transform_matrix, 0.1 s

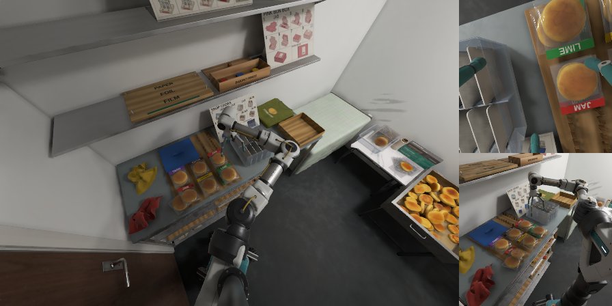R 232 -659 171, -10 5 -99, 99 11 -9, 166, tips 0 -89 200, 77 45 200, -78 44 200. Base. Head -68 56. Camera 14 -79 1054, 21 -51 -84, -93 -37 0
matrix: -0.103 0.990 -0.097 0.232 0.993 0.108 0.054 -0.659 0.064 -0.091 -0.994 0.171; gripper: 0.166; thumb: 0.000 -0.089 0.200; index: 0.077 0.045 0.200; middle: -0.078 0.044 0.200
base: 0.000 0.000 0.000
head: -1.190 0.982

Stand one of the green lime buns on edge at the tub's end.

matrix: 0.079 0.982 -0.173 0.234 0.991 -0.059 0.117 -0.628 0.105 -0.180 -0.978 0.156; gripper: 0.165
head: -1.188 0.982
